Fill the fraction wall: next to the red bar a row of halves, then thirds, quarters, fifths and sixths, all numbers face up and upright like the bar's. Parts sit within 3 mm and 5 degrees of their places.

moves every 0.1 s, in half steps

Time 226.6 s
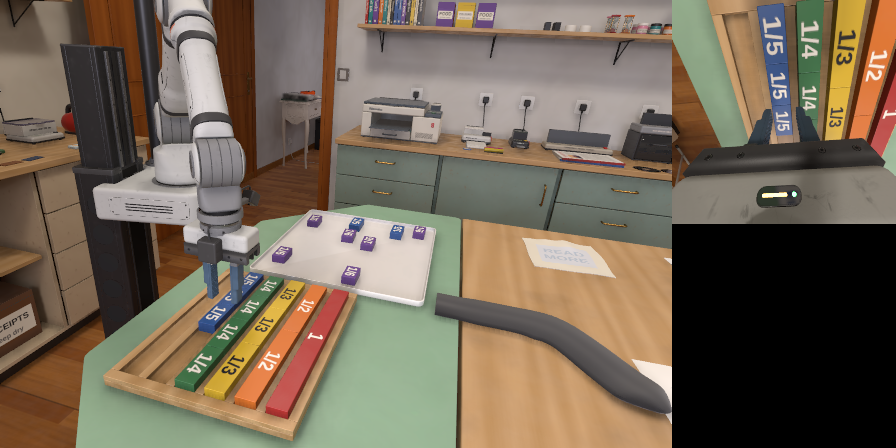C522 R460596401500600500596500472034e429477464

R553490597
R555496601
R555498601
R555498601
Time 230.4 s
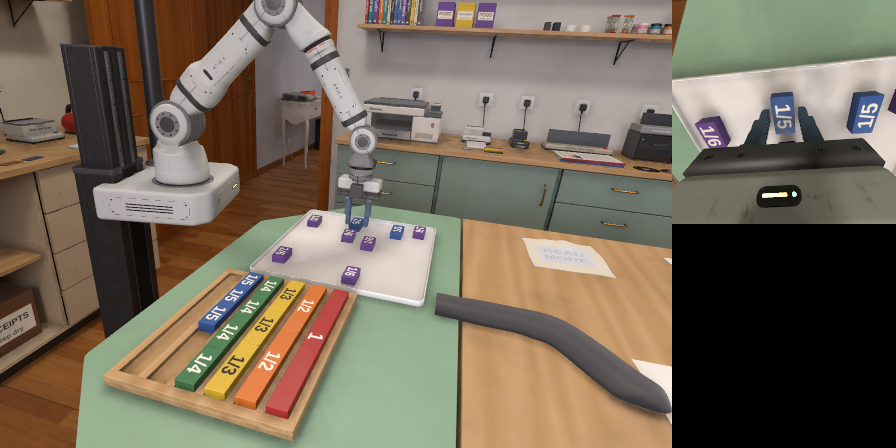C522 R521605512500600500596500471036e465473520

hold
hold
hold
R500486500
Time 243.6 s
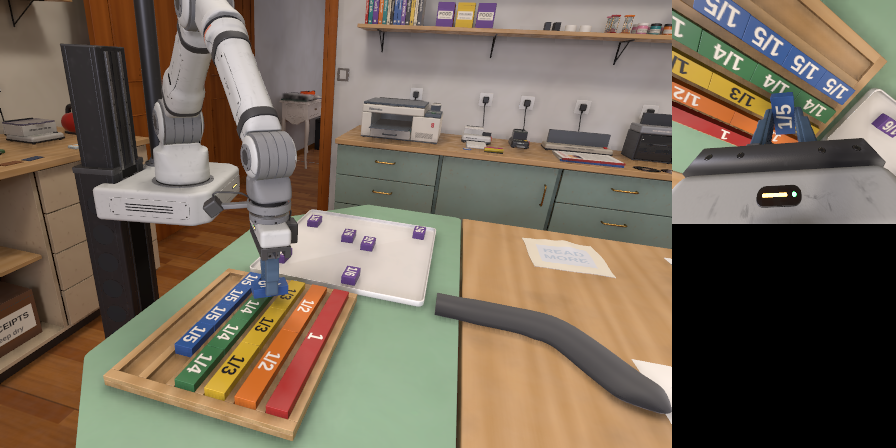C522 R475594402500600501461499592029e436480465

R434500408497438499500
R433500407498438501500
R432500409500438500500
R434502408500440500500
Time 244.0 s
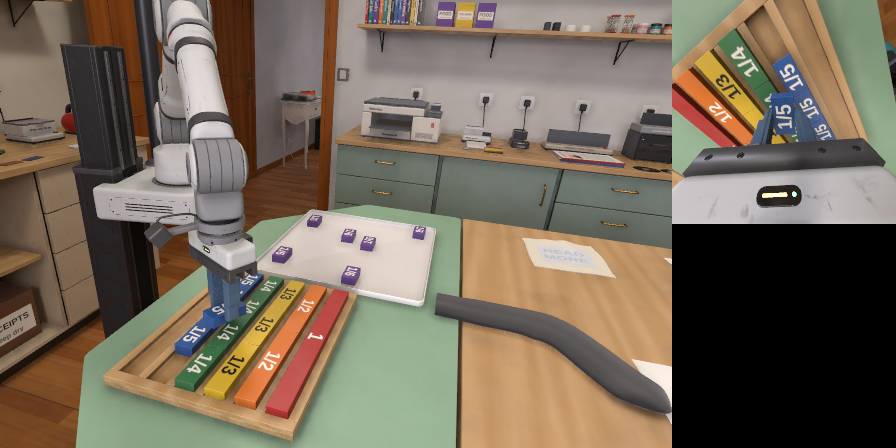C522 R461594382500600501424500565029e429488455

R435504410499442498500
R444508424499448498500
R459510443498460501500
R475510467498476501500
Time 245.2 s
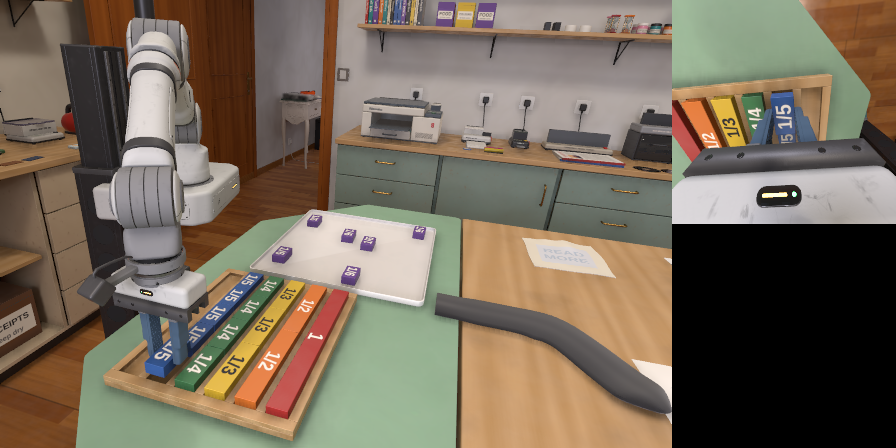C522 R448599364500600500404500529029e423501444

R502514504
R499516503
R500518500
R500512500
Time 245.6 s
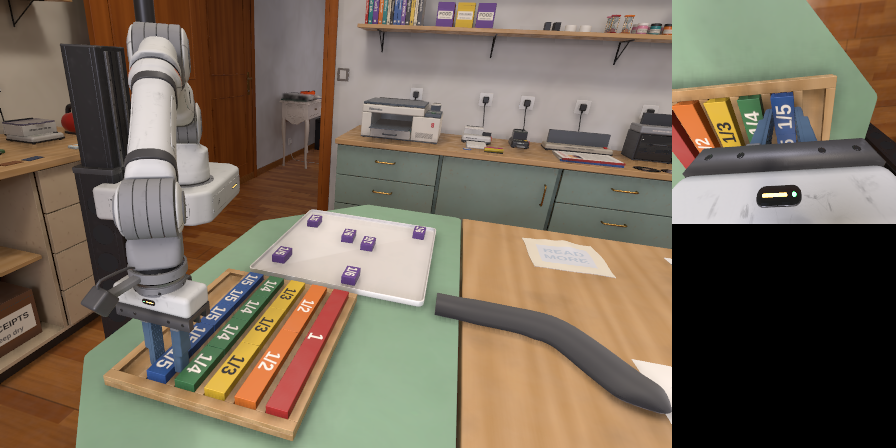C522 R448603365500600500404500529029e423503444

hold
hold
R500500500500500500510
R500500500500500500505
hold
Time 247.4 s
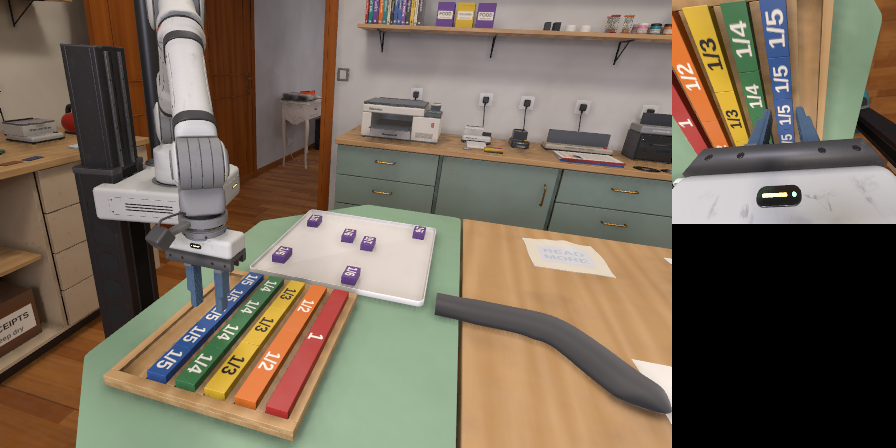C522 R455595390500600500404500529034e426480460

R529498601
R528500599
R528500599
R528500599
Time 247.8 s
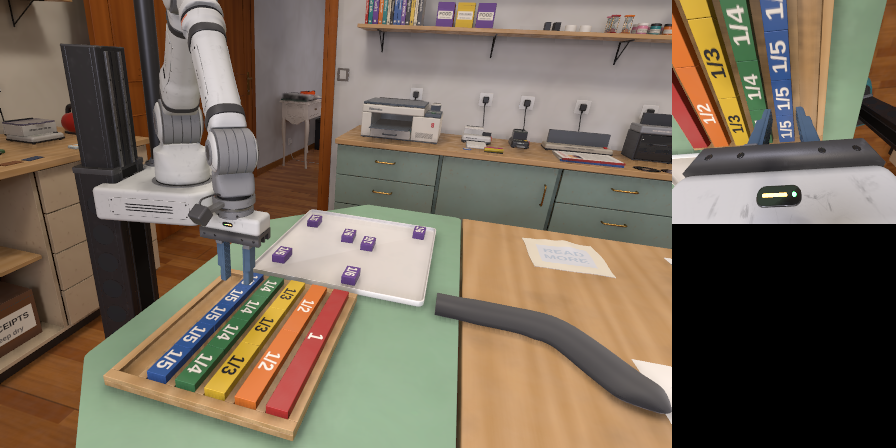C522 R461595411500600500404500529034e429471472

R529498601500498500500
R529498601
R528500599
R528502599
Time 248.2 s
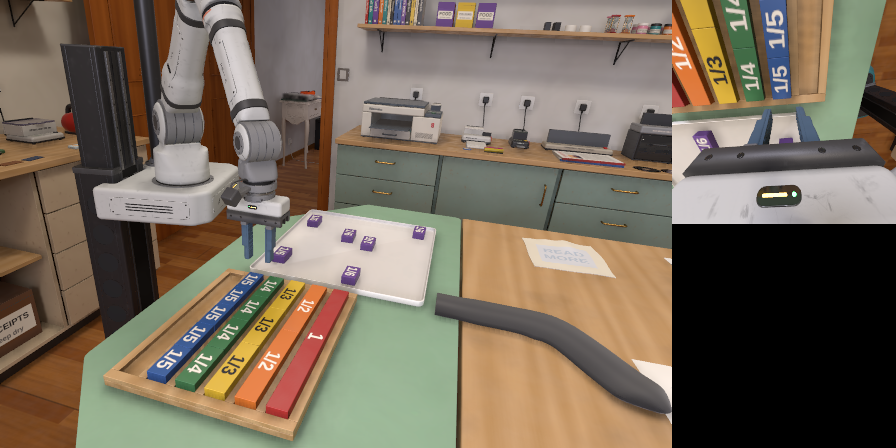C522 R468595433500600499404500528034e432465483

R530504598
R529508596
R524512583
R517516562
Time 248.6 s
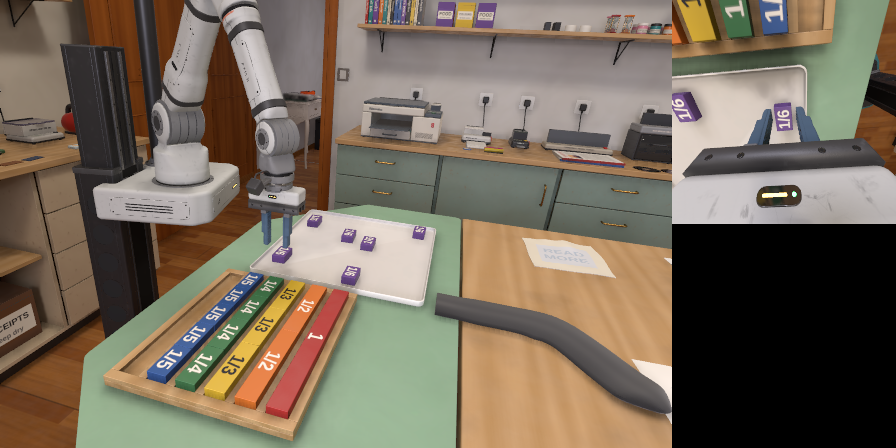C522 R474597455500600499404500528034e436461492

R509516537
R504516516
R501510502
hold
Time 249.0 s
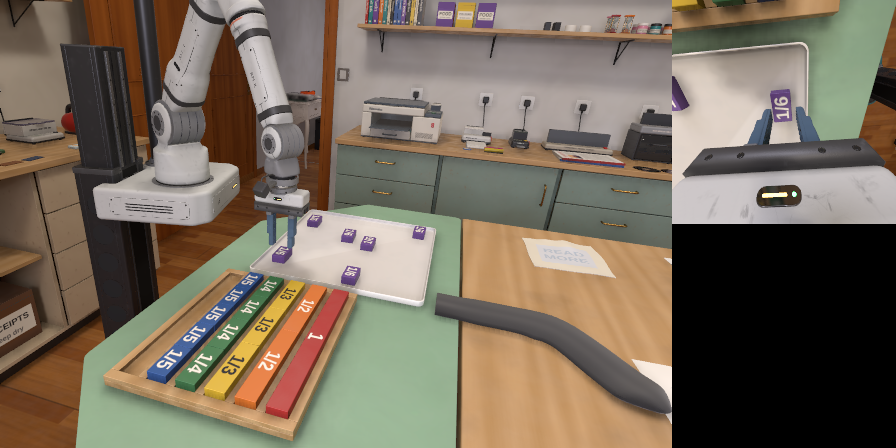C522 R476600460500600500404500528034e439462493

R500500500
hold
hold
R503508497500500500510
R504516494
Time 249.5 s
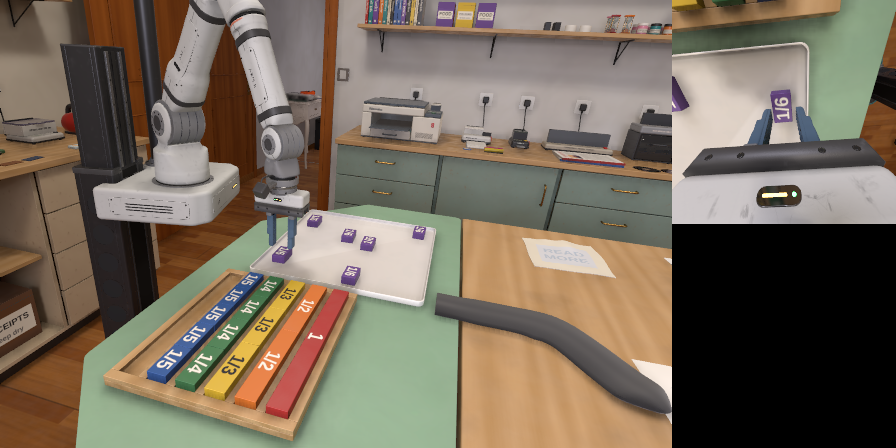C522 R476600460500600500404500528034e439463492

R503518497
R500516500
R498514501
R500514500
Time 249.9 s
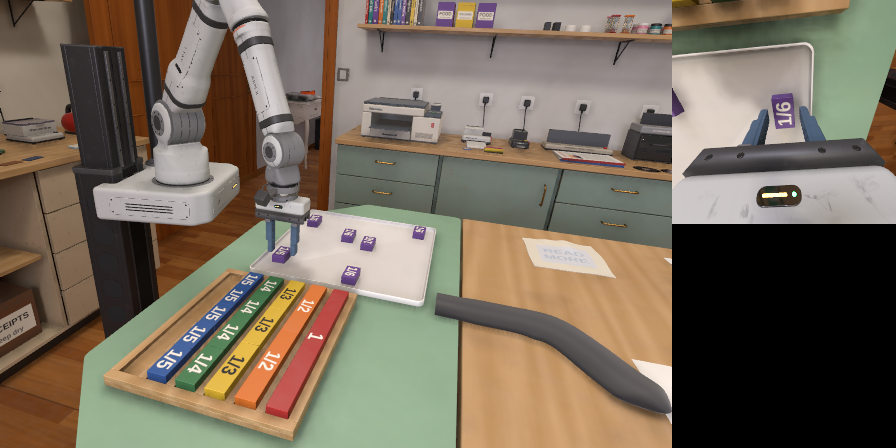C522 R476604460500600500404500528044e441465490

R500510500
hold
hold
hold
R500500500500498500479
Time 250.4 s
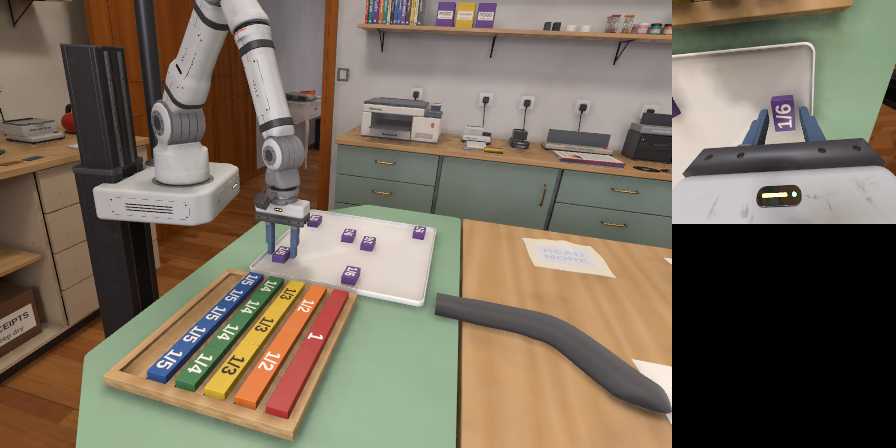C522 R476605460500600500404500528044e442466490

hold
hold
hold
hold
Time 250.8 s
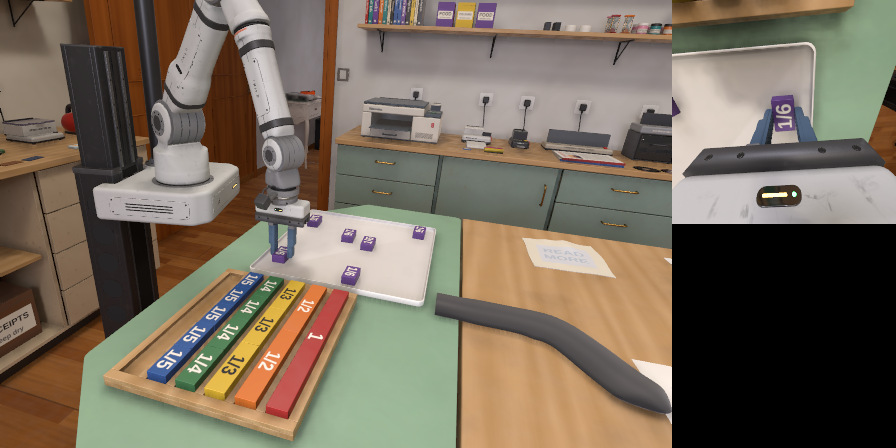C522 R476605460500600500404500527029e442466490

hold
R500494500
R500474500500500500490
R498454496
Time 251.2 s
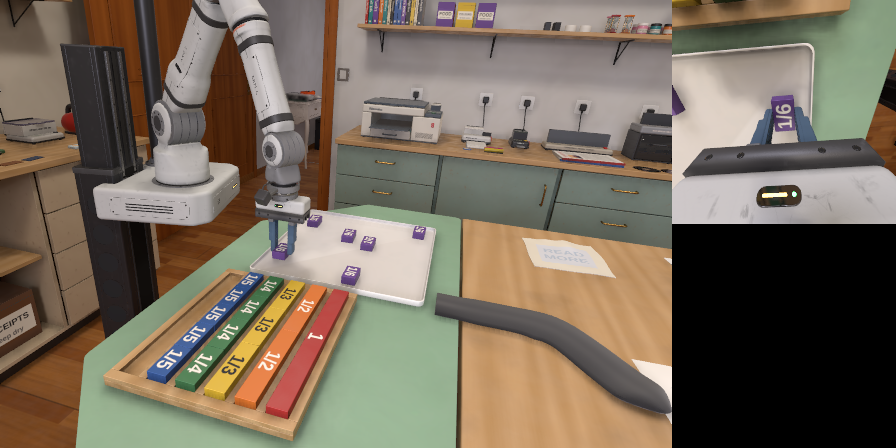C522 R476603460500600500404500527029e441464491

R488452481
R476464462
R463476442500502500500
R455484428
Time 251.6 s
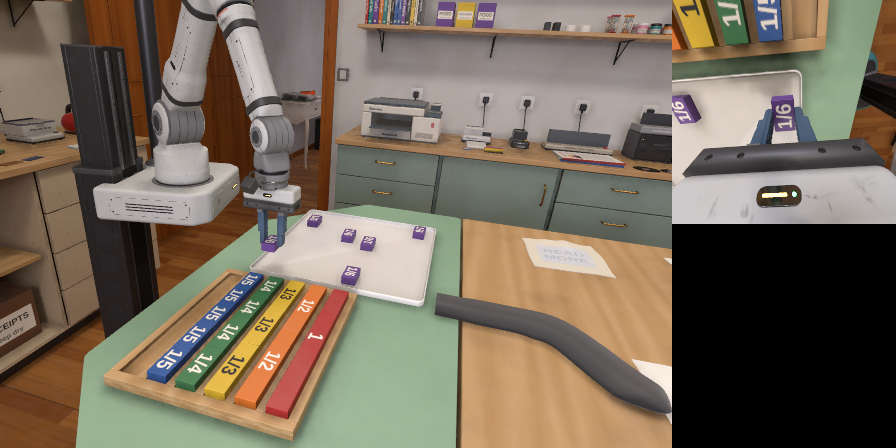C522 R470595450501600500404501528029e434461491

R450492421
R447498420
R450502421
R451506425
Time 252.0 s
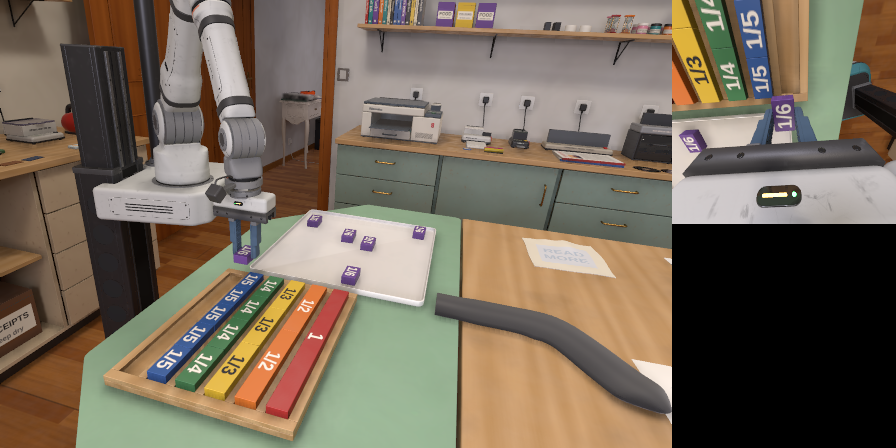C522 R461594435501600500404500528029e428463483

R462508440
R474510459500502500500
R488510481
R496512495
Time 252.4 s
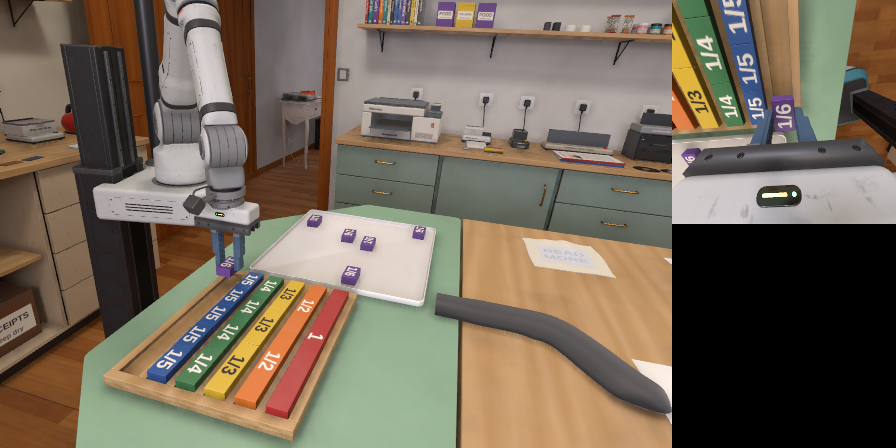C522 R454597426500600500404500529029e426466477

hold
hold
R500500500
hold
R500502500
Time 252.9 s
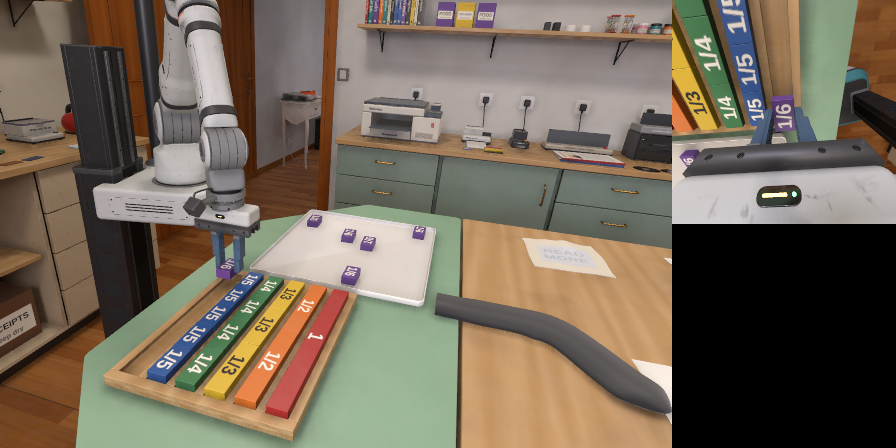C522 R454597426500600500404500529029e426466476

R501510502
R499520503
R499526503
R501524502
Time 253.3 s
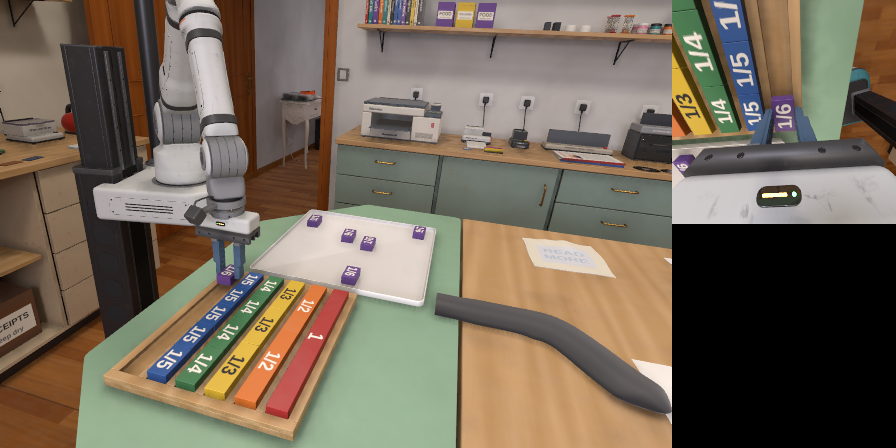C522 R454602426500600500404500529029e427468475

R502516504
R502510504
hold
hold
R501502502500498500510
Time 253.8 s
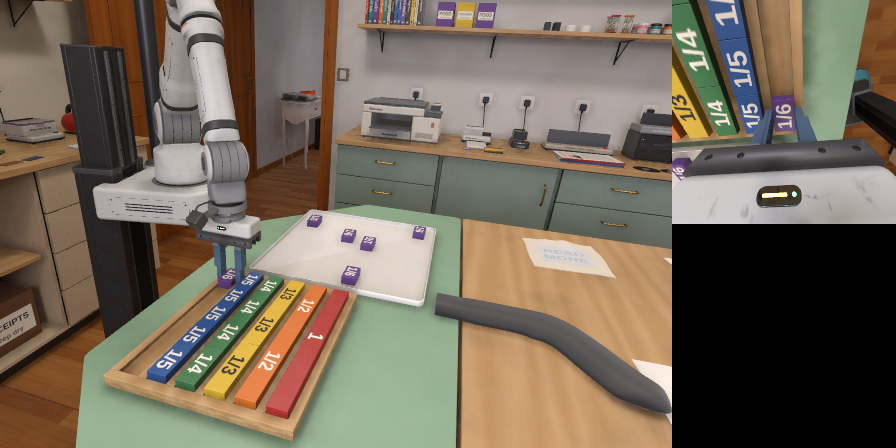C522 R455603427500600500404500529029e428469473

R501502502500500500505
R501502502500500500500
hold
R500500500
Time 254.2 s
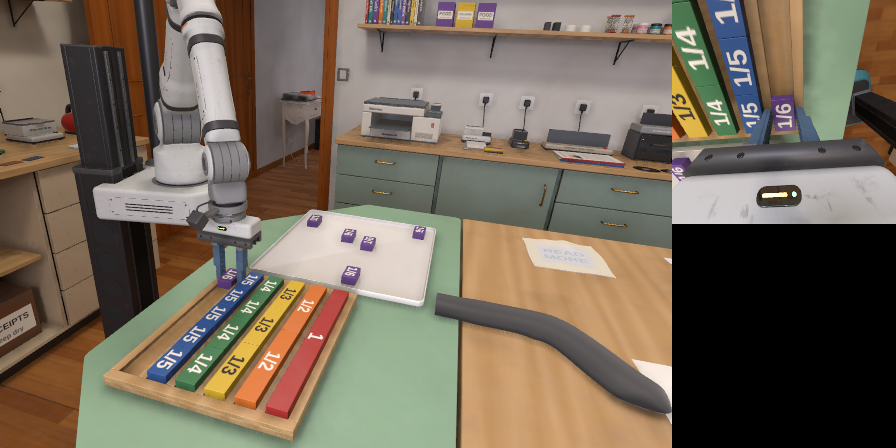C522 R455604427500600500404500528034e428469474

hold
R500496500
R500480500
R503464501
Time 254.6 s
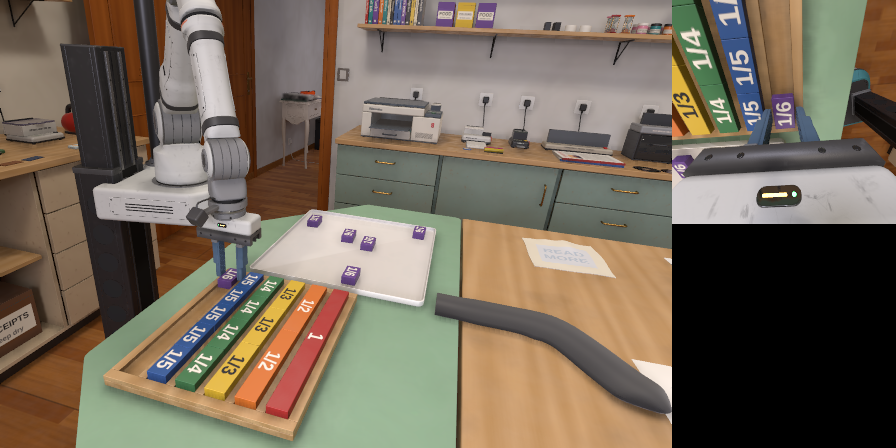C522 R455601427500600500404500528034e428468474

R519464505
R542474508
R569484515
R588488518
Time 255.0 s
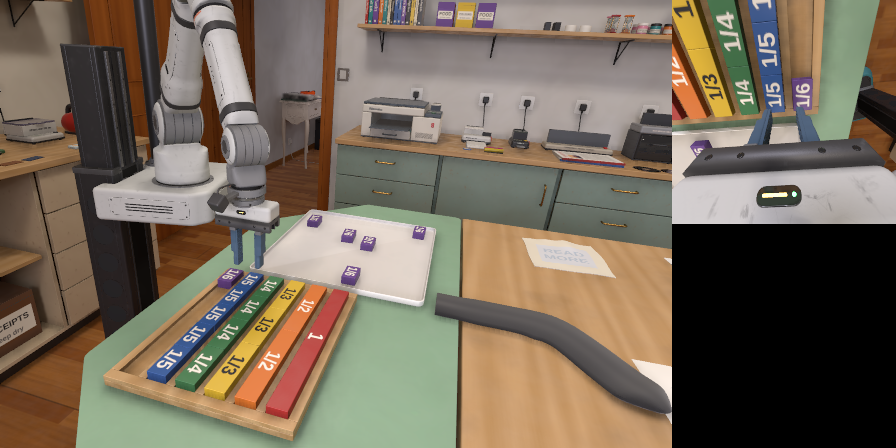C522 R466596429500600500404500528034e430466479

R595494519
R595498519
R595500519
R595500519
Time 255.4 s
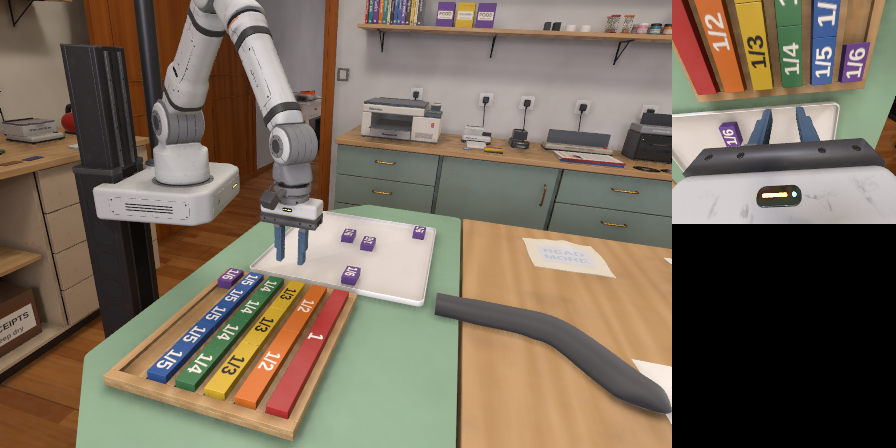C522 R484595433500600500404500528034e440470481

R595502519
R593504520
R592506518
R588508518
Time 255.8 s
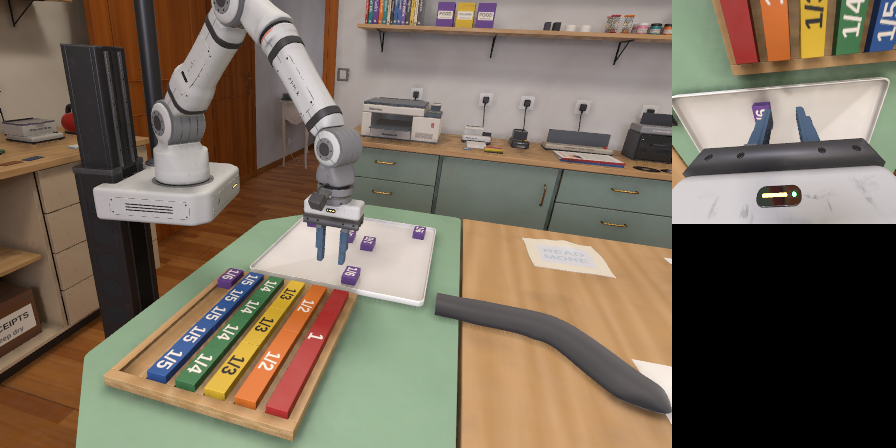C522 R506596437500600500404500528034e451476483

R569514515
R548516510500502500500
R524514505
R507512501
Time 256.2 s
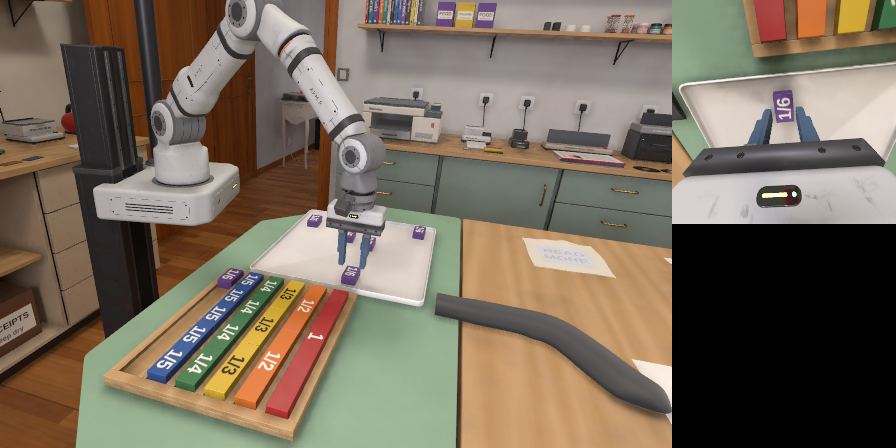C522 R515599439500600500404500529034e458482483

R500508500
hold
hold
hold
R497510499500500500510
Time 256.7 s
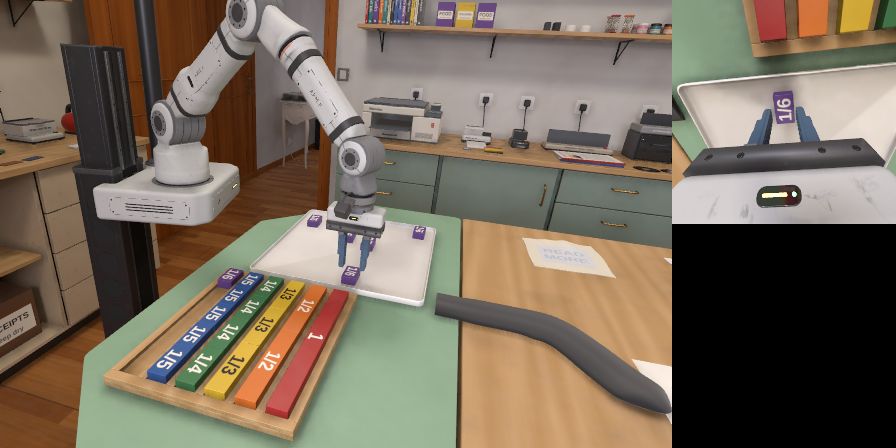C522 R515600439500600500404500529034e458482483

R497522499
R498524501
R500518500
R500510500
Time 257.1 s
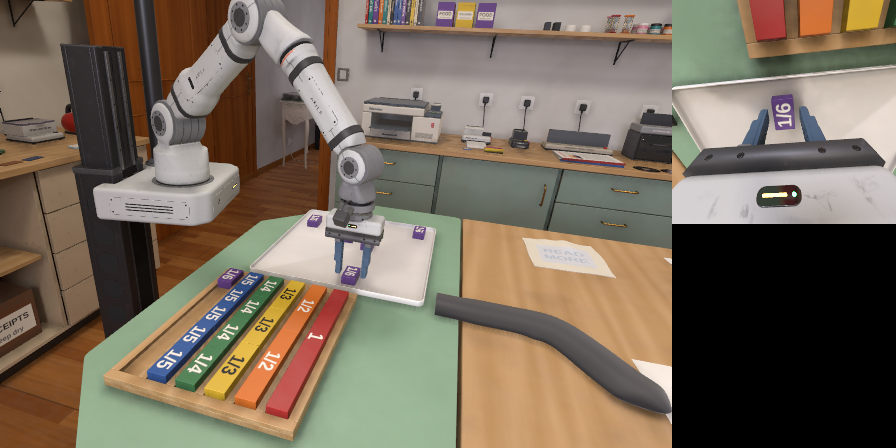C522 R515604439500600500404500529044e460484482

hold
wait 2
R500500500500500500479
hold
hold
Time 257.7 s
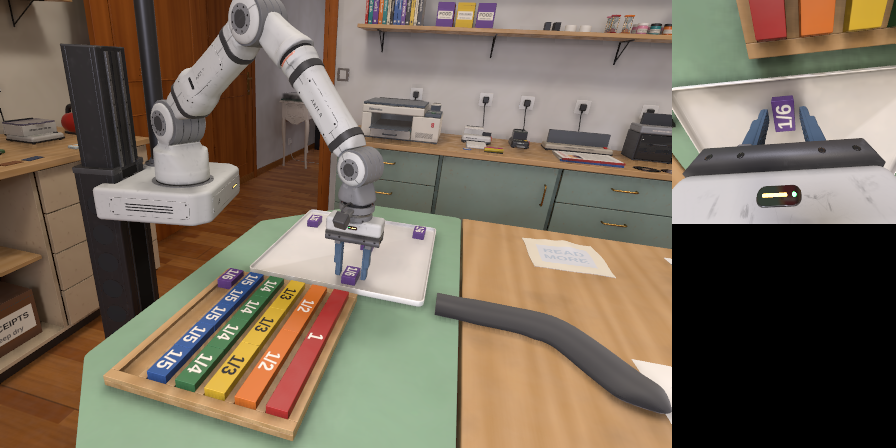C522 R515605439500600500404500529040e460485481

hold
hold
hold
R500486500
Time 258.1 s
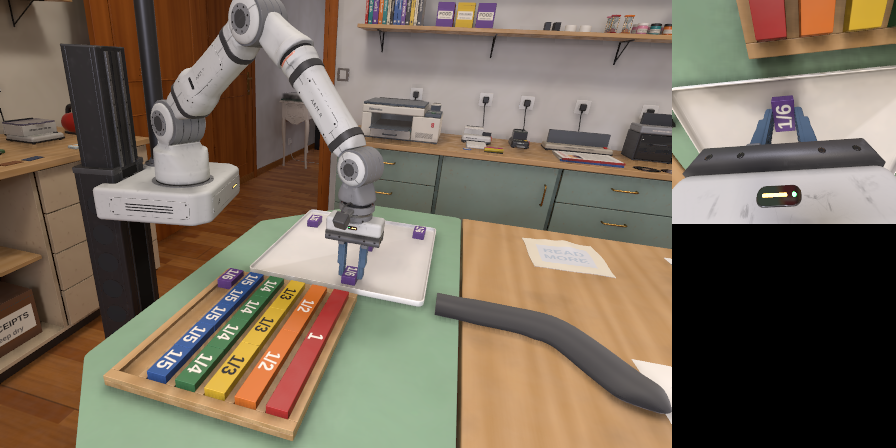C522 R515605439500600500404500529029e460485481

R500462500
R488450496500500500490
R467458488
R440474475
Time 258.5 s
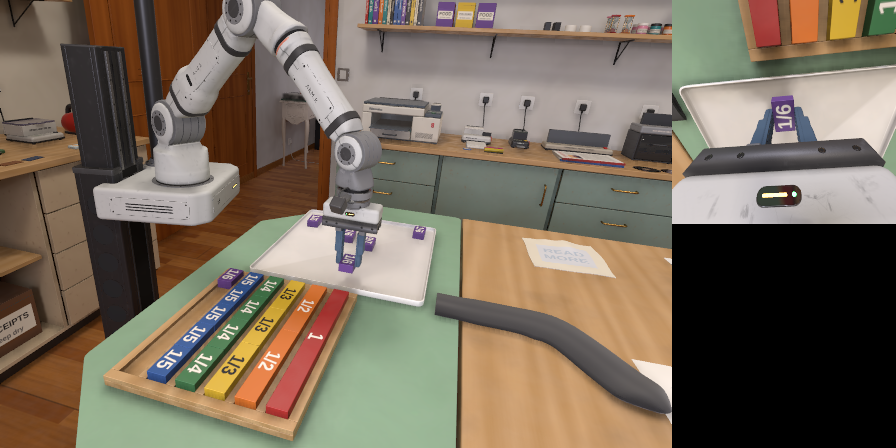C522 R513598439500600500404500529029e456479483

R416482465
R402488463
R399494460
R399498460
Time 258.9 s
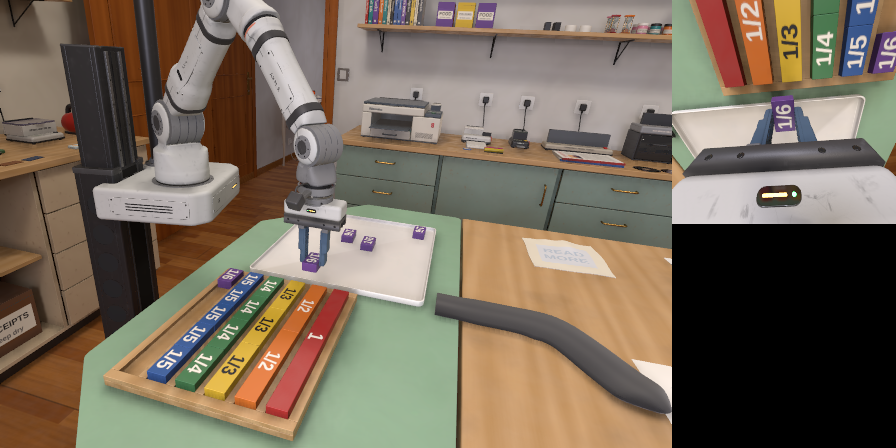C522 R492594430500600500404500529029e445473480

R399498460
R400500462
R401500461
R401502461
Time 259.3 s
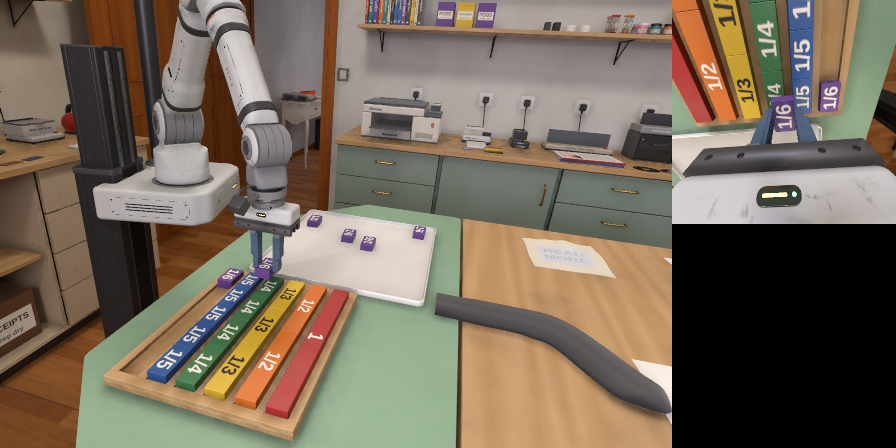C522 R473594423500600500404500529029e434470476

R401504461
R414506466
R438508476500500500500
R463508485
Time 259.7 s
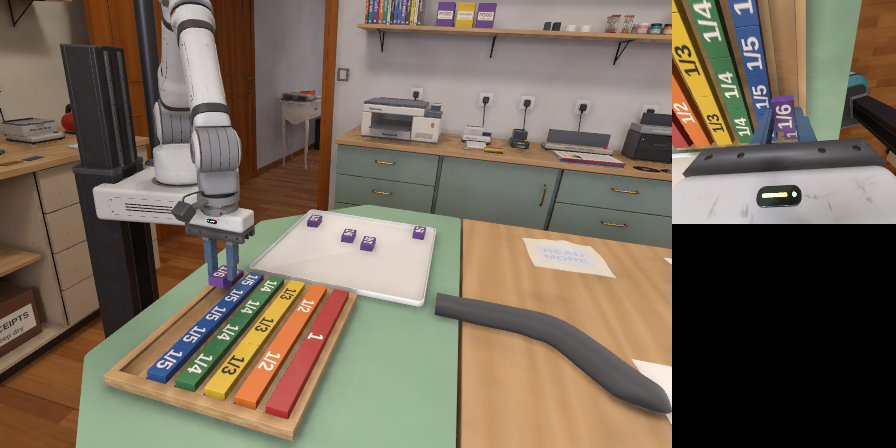C522 R453596415500600500404500529029e425469472

R484512494
R497510499
hold
hold
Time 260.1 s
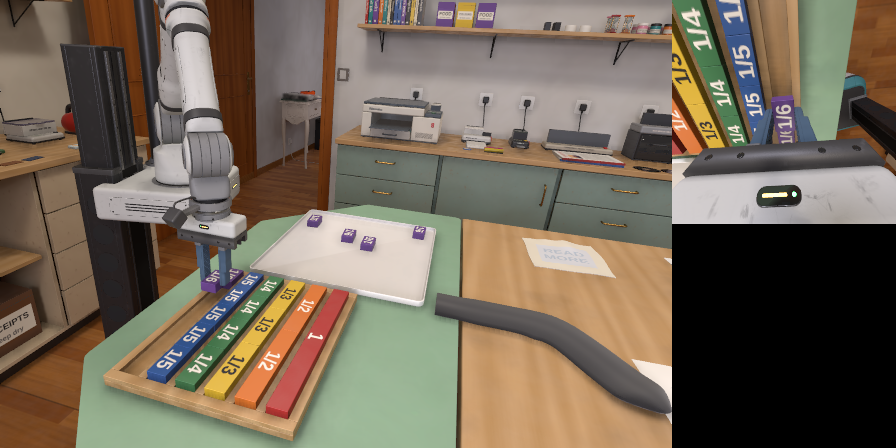C522 R451597414500600500404500529029e424470470

R500500500
hold
R500504500
R501514502
R501522502
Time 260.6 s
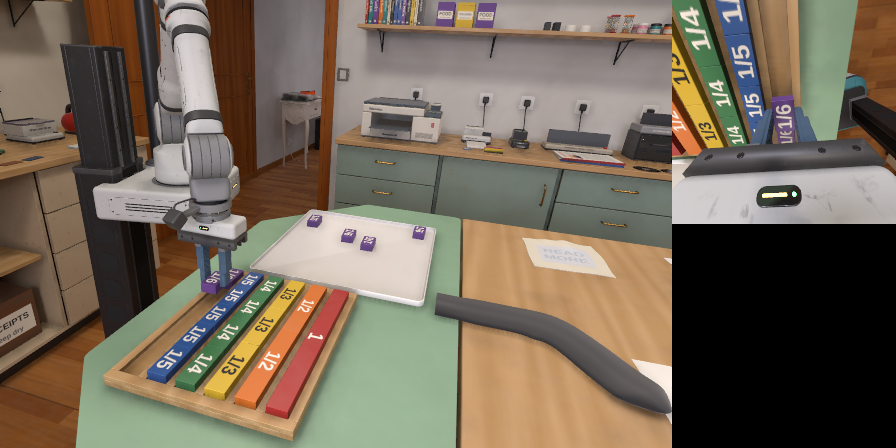C522 R451599414500600500404500529029e425471470

R501524502
R501518502
R502512504
R502506504
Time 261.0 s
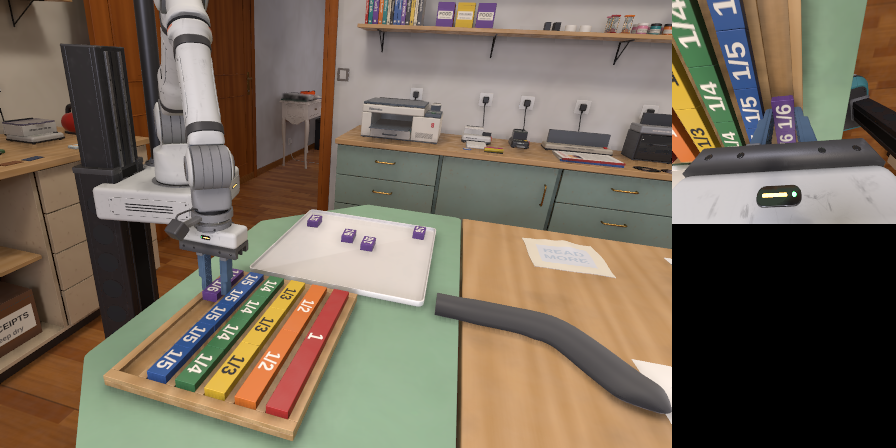C522 R451603414500600500404500529029e426473468

hold
hold
R501502502500500500510
R501502502500500500505
hold
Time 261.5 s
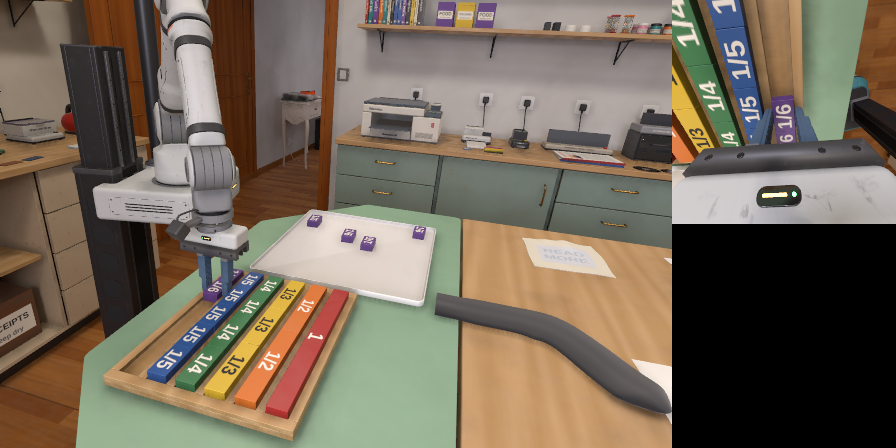C522 R451603415500600500404500529034e426473468

hold
R498488501
R498470501
R508462510
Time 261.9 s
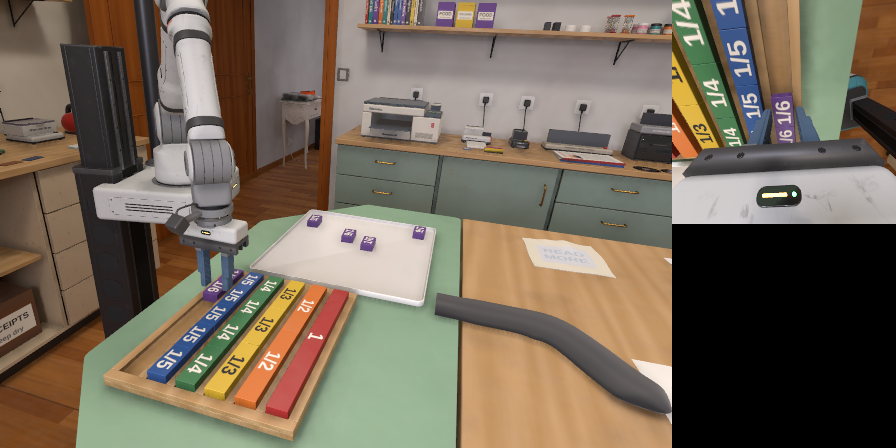C522 R451601415500600500404500529034e425471469

R523470525500498500500
R539480547
R555486566
R565490577
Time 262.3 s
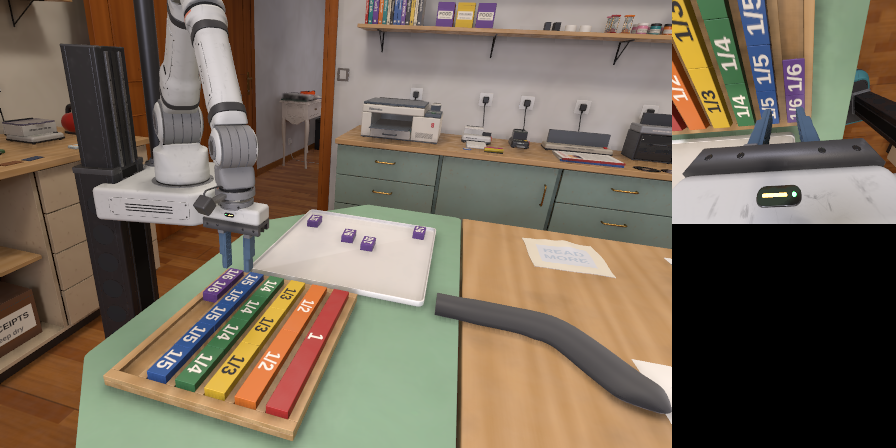C522 R459596424500600500404500528034e428467476

R568496580500498500500
R566498581
R566498581
R566500581502498499500
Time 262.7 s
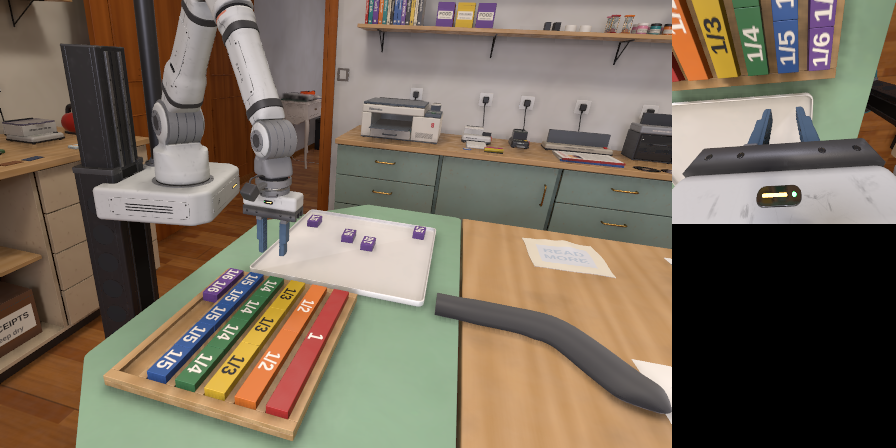C522 R473595441500600499404500527034e435464486

R567500578
R567500578
R566500581500498500500
R566500581
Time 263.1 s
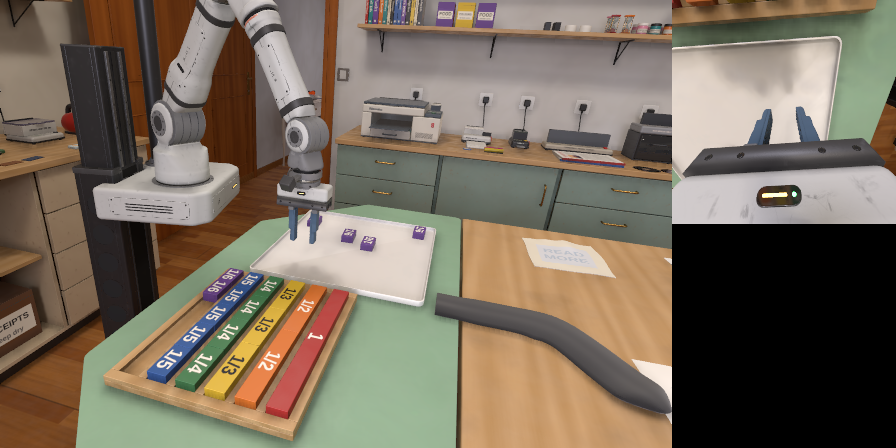C522 R490595461499600500403500525034e443464494

R565500579
R567500578
R567502578501498497500
R565504579
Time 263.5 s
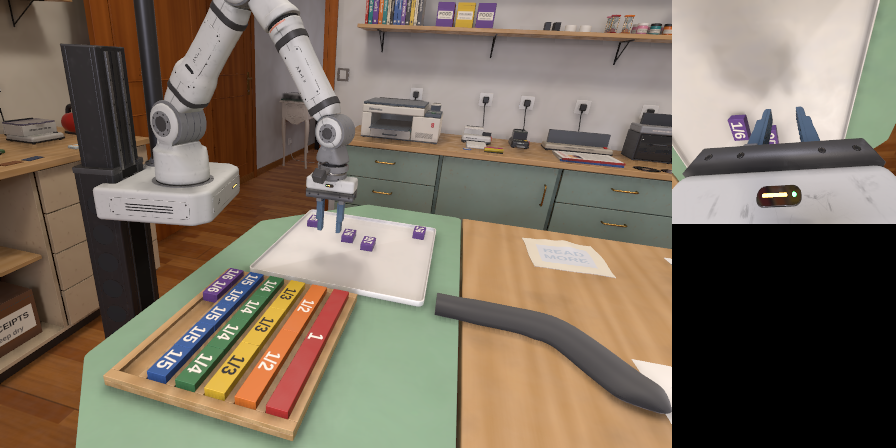C522 R504595478500600500403500525034e450465503

R563508578500498500500
R556510568
R542514550
R525516529
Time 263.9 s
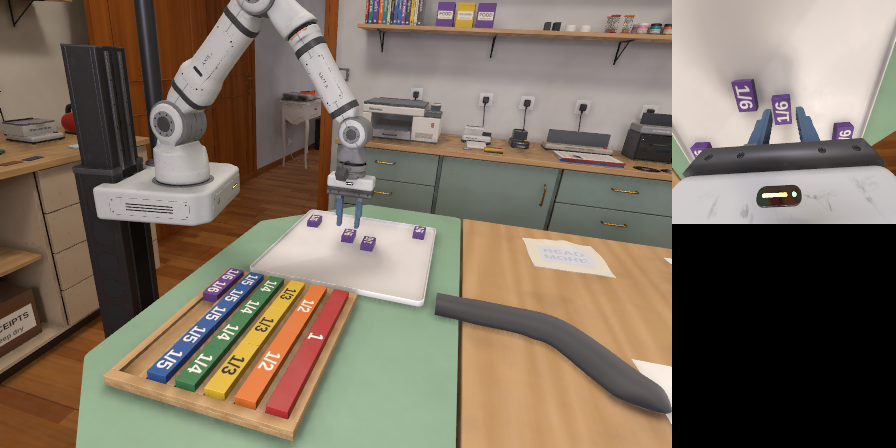C522 R515598491500600499403500524034e457468510

R509514511
R503510503
hold
hold
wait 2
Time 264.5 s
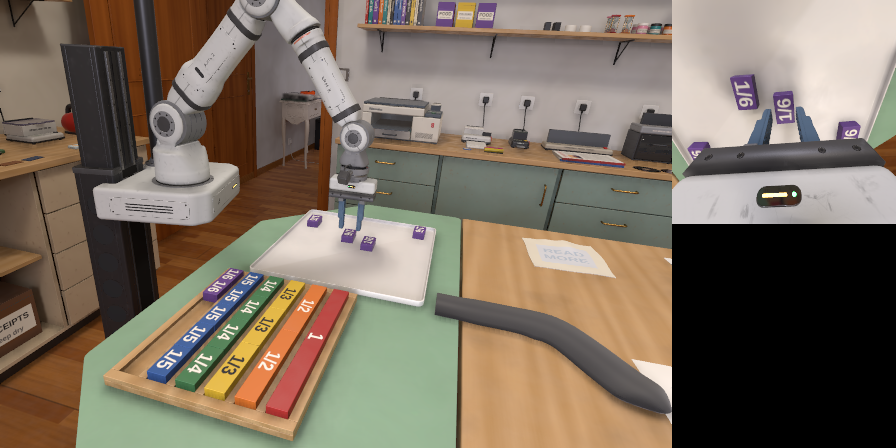C522 R515600492500600500403500524034e459470510

R498512501500500500510
R498524501
R498526501
R500520500
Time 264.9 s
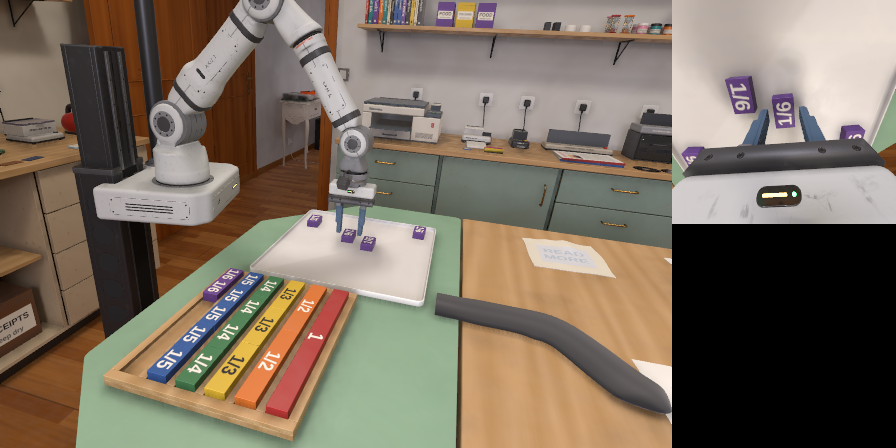C522 R515603492500600500403500524043e461471509

R498510501
hold
R500500500
hold
R500500500500500500479
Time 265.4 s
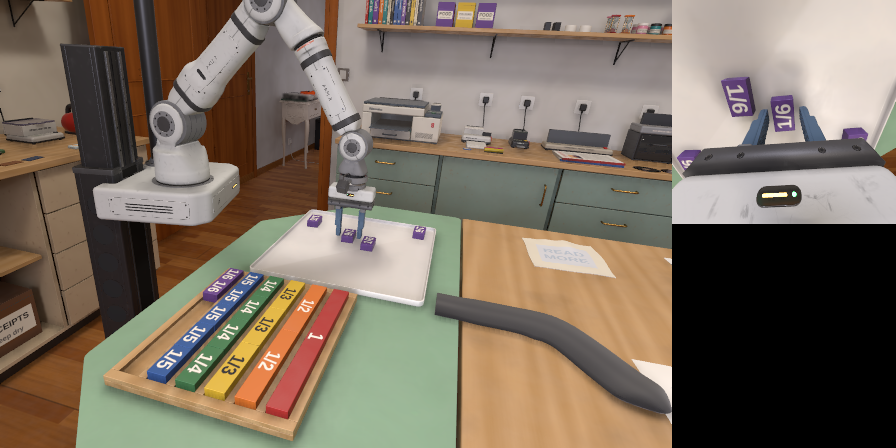C522 R515605492500600500403500524044e462472509

hold
hold
hold
hold
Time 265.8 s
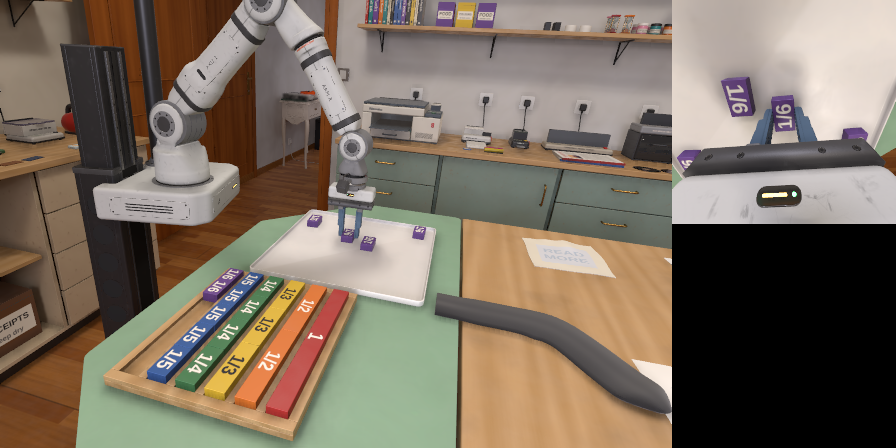C522 R515605492500600500403500524029e462472509

hold
R500496500
R500474500
R498452496500500500490
R485452480
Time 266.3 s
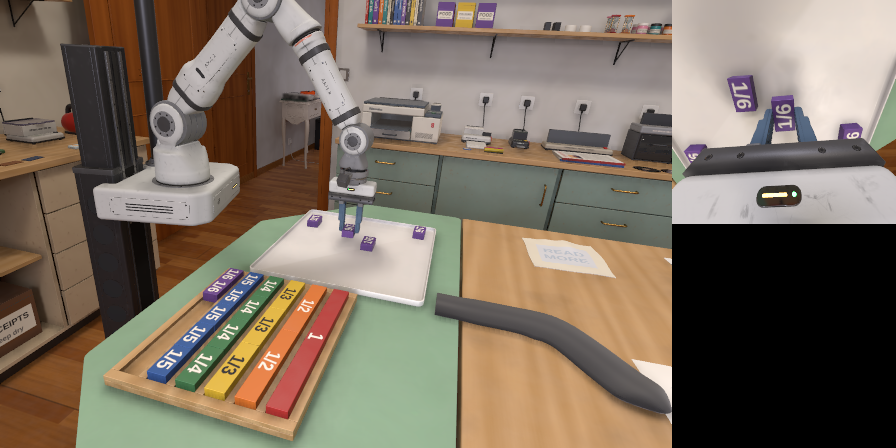C522 R515600492500600500403500524029e459469510

R470468460
R453480439
R443484424500502500500
R438490418
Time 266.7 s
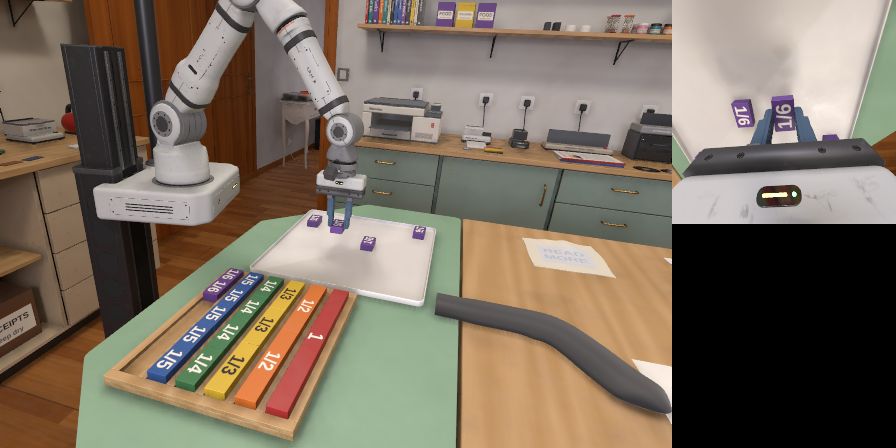C522 R506595480500600500403500524029e452465505

R435496417500502500500
R435500417
R435500417
R437500416
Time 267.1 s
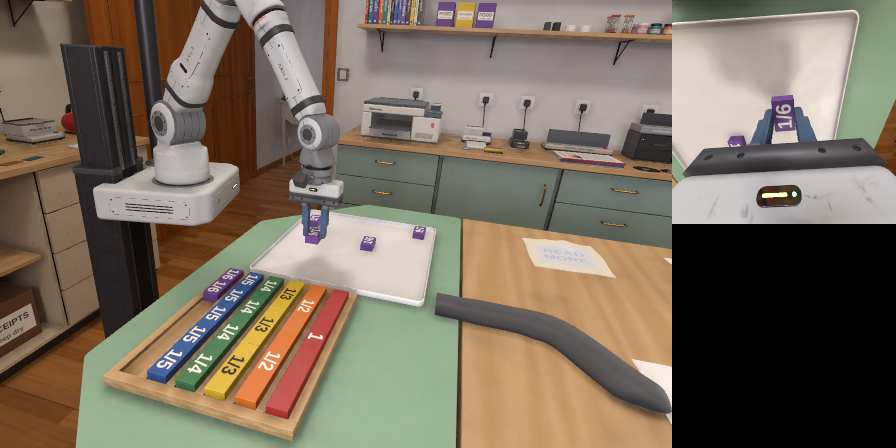C522 R492594462500600500403500525029e444464496

R437500416500502500500
R437500416
R437498416
R437498416498502501500
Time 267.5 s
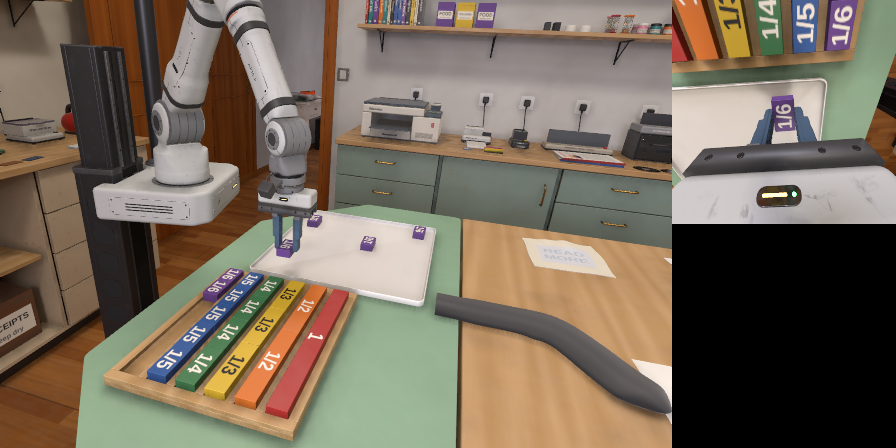C522 R479594443501600501403500526029e437465487

R437500416
R436502418
R435500417
R437500416501502502500
